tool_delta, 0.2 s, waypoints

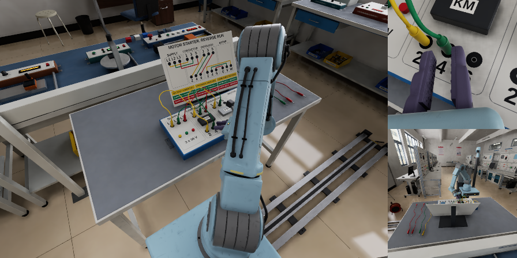R 112 610 554, -75 51 41, 48 -1 88, 19. Base. Head -32 49. Camera 1480, 0 76 65, 100 0 0

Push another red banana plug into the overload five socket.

R525502459507493496500
